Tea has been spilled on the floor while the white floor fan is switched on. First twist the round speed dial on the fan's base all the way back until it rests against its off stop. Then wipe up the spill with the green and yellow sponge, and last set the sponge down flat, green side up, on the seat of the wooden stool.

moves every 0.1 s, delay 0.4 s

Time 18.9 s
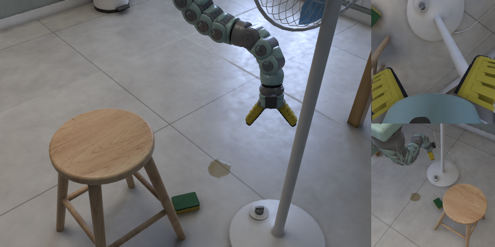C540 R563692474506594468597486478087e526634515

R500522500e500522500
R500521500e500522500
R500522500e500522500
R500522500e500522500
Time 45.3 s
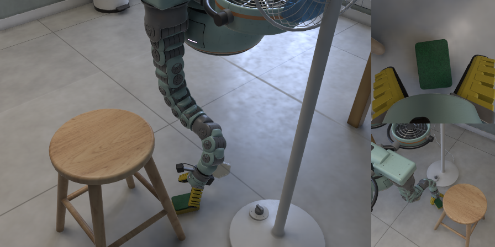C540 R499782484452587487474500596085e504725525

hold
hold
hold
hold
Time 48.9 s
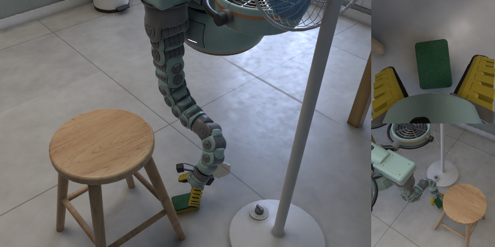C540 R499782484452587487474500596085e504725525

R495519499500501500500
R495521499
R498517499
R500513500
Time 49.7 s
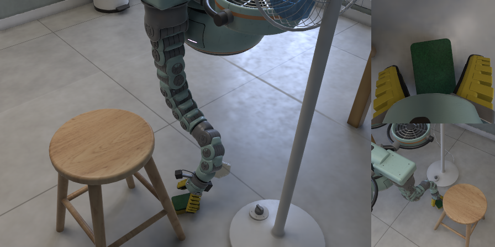C540 R498790484451586487475500597077e504727523

R500500500500500500476
hold
hold
R500500500
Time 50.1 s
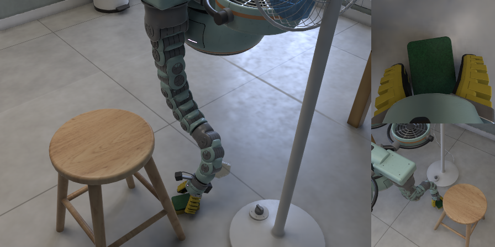C540 R498792484452587487474500597071e504727522

hold
hold
hold
hold
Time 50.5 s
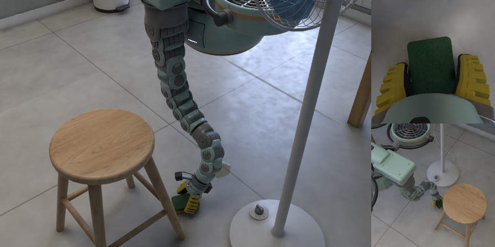C540 R498792484451586487475500597062e504727522

hold
R500498502500497500497
R501496503500492500500
R502493507500486500500
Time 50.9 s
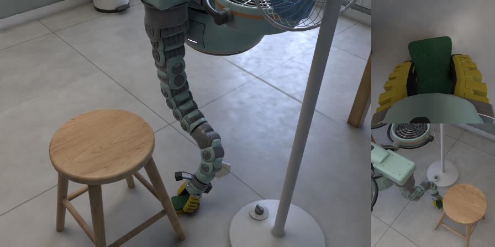C540 R498792484452586487474500597051e504727522

R503492511500482500500
R505492513500480500500
R505494515500479500500
R507494515500478500500
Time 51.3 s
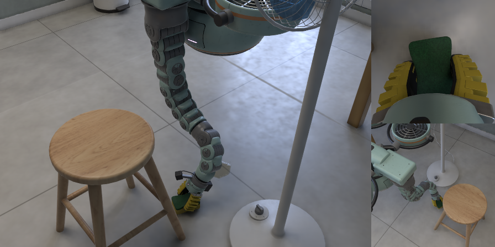C540 R498790484453587484468500595051e504727524

R507495517500479501500
R508496518500479501500
R507498520500479500500
R508498520500479500500
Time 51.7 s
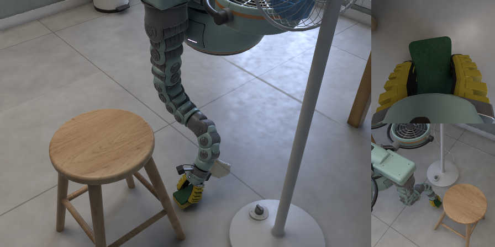C540 R500787490459587472443500582050e499728534

R507500522500479500500
R508500522500478500500
R509500522500479500500
R508500522500479500500
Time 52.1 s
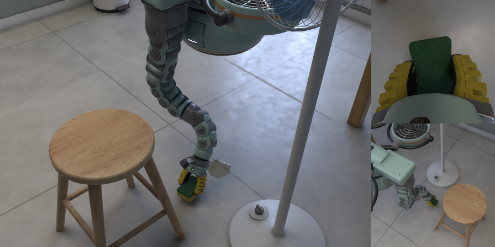C540 R503785498469587461422500563050e492727544

R509501522500479499500
R509502522500479499500e489493521
R508503523500479500500e494492525
R509503524501479500500e497491525
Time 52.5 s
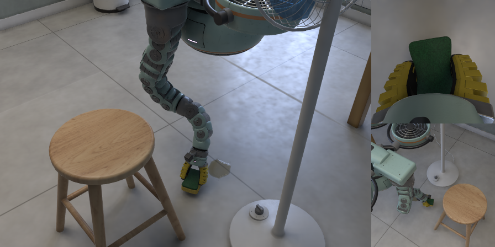C540 R506785507481587454407500538050e485726552

R510503523501479500500e496490523
R508502521500480499500e493492517
R507503520500479499500e491494514
R507503519500479499500e491495512
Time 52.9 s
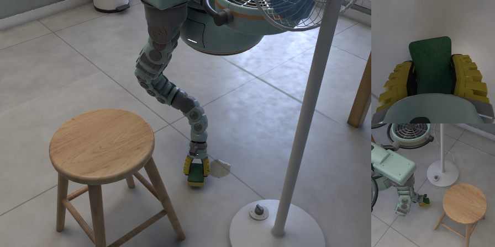C540 R510786516495586450400500509050e480723560

R507504518501480500500e491496508
R506503516501482500500e492497505
R505503512500486499500e494498505
R501502507500492500500e497499504
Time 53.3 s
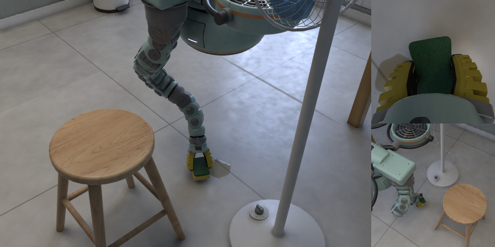C540 R513787524510586451402500481050e478720568

Re499500502
R500500500
hold
hold
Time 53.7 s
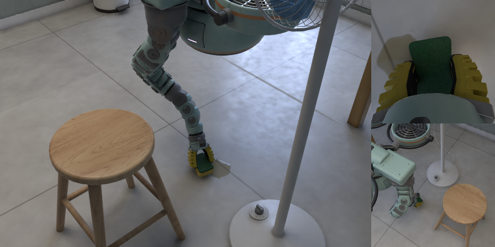C540 R515788530520586454409500460050e476718571

hold
R500507500
R501512500
R501512500500501499500
